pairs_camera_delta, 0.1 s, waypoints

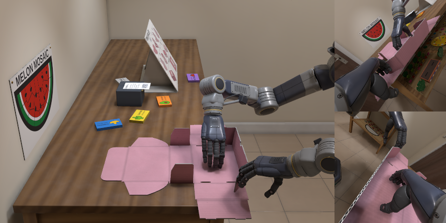R 164 150 1256, -1 91 42, -1 42 -91, 76, tips 15 1 124, 21 92 125, 4 92 125, -12 92 122, -28 94 108. L 252 211 1071, -27 80 54, 83 48 -29, 55, tips 15 -12 124, 21 -82 125, 4 -81 125, -12 -82 122, -28 -85 110. Base. Camera 1464, -1 -91 -42

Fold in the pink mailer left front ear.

R: position x=+1 y=+15 z=+9 rotation rx=+0.2 ry=+0.5 rz=-0.8 grip=-3 thumb thumb_x=+0 thumb_y=+6 thumb_z=+1 index index_x=+0 index_y=+0 index_z=+0 middle middle_x=-1 middle_y=+7 middle_z=+2 ring ring_x=+0 ring_y=+0 ring_z=+0 little little_x=+0 little_y=+1 little_z=+0 | L: position x=-27 y=-12 z=+24 rotation rx=-1.0 ry=-6.3 rz=-4.5 grip=+1 thumb thumb_x=+0 thumb_y=+0 thumb_z=+0 index index_x=+0 index_y=+0 index_z=+0 middle middle_x=+0 middle_y=-2 middle_z=+0 ring ring_x=+0 ring_y=-1 ring_z=+0 little little_x=+0 little_y=-1 little_z=+0 | base forward=+1 left=+0 turn_left=+0.0
